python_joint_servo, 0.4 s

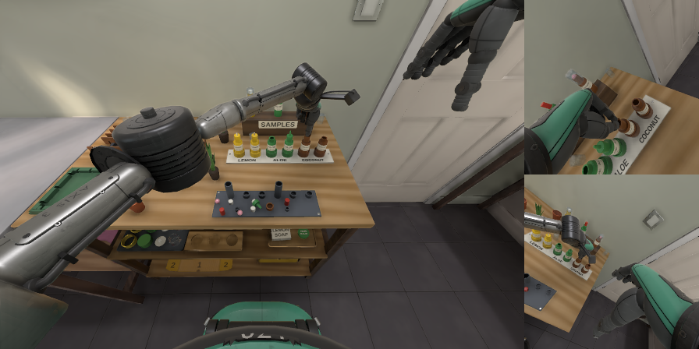R joints 89 70 -41 121 -98 103 -136, 425 -275 349, 0 -1 -100, 100 0 0, 96, tips 15 -12 123, 21 106 124, 4 106 125, -13 107 122, -28 104 102. L joints 90 -12 -81 39 59 -59 34, 641 -159 111, 0 0 -100, -93 38 0, 0, tips 15 -42 125, 17 -54 126, 7 -44 74, -10 -40 66, -21 -39 60. Torso joints 253. Base. Head 0 42. Camera 132 0 464, 66 0 -75, 0 -100 0
right.servo_j([1.559, 1.230, -0.713, 2.119, -1.718, 1.797, -2.380])
right.gripper.move(0.096)
right.move_thumb(0.015, -0.012, 0.123)
right.move_index(0.021, 0.106, 0.124)
right.move_middle(0.004, 0.106, 0.125)
right.move_ring(-0.013, 0.107, 0.122)
right.move_little(-0.028, 0.104, 0.102)
left.servo_j([1.573, -0.216, -1.422, 0.680, 1.027, -1.036, 0.591])
left.gripper.move(0.000)
left.move_thumb(0.015, -0.042, 0.125)
left.move_index(0.017, -0.054, 0.126)
left.move_middle(0.007, -0.044, 0.074)
left.move_ring(-0.010, -0.040, 0.066)
left.move_little(-0.021, -0.039, 0.060)
torso.move(0.253)
base.move(0.000, 0.000, 0.000)
head.move(0.000, 0.733)

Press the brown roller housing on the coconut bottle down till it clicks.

right.servo_j([1.557, 1.224, -0.718, 2.107, -1.725, 1.794, -2.386])
left.servo_j([1.537, -0.239, -1.428, 0.628, 1.014, -0.997, 0.573])
left.move_thumb(0.015, -0.044, 0.124)
left.move_index(0.017, -0.050, 0.125)
left.move_middle(0.007, -0.044, 0.070)
left.move_ring(-0.010, -0.040, 0.061)
left.move_little(-0.021, -0.039, 0.056)
